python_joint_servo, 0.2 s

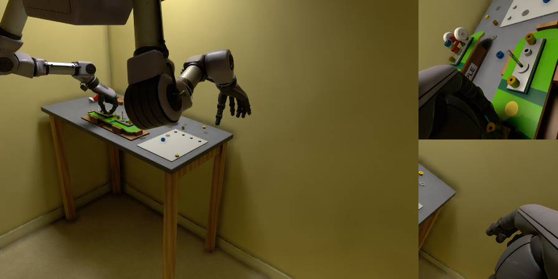R joints -36 30 139 9 -65 24, 306 -329 1006, 0 0 -100, 100 0 0, 96, tips 15 -12 123, 26 105 124, 5 106 125, -16 106 122, -40 102 103. L joints -28 22 111 35 -47 -37, 314 327 847, 7 10 -99, -81 58 0, 10, tips 15 -34 125, 21 -59 125, 5 -58 126, -11 -40 60, -27 -37 54. Torso joints 764. Base. Camera -499 -775 1348, 76 48 -43, 57 -82 8
right.servo_j([-0.622, 0.516, 2.429, 0.163, -1.129, 0.426])
right.gripper.move(0.096)
right.move_thumb(0.015, -0.012, 0.123)
right.move_index(0.026, 0.105, 0.124)
right.move_middle(0.005, 0.106, 0.125)
right.move_ring(-0.016, 0.106, 0.122)
right.move_little(-0.040, 0.102, 0.103)
left.servo_j([-0.482, 0.385, 1.940, 0.610, -0.827, -0.645])
left.gripper.move(0.010)
left.move_thumb(0.015, -0.034, 0.125)
left.move_index(0.021, -0.059, 0.125)
left.move_middle(0.005, -0.058, 0.126)
left.move_ring(-0.011, -0.040, 0.060)
left.move_little(-0.027, -0.037, 0.054)
torso.move(0.764)
base.move(0.000, 0.000, 0.000)

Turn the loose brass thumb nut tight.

left.servo_j([-0.489, 0.142, 1.908, -0.009, -0.771, 0.013])
left.gripper.move(0.014)
left.move_thumb(0.015, -0.031, 0.125)
left.move_index(0.021, -0.061, 0.125)
left.move_middle(0.005, -0.061, 0.126)
left.move_ring(-0.012, -0.040, 0.060)
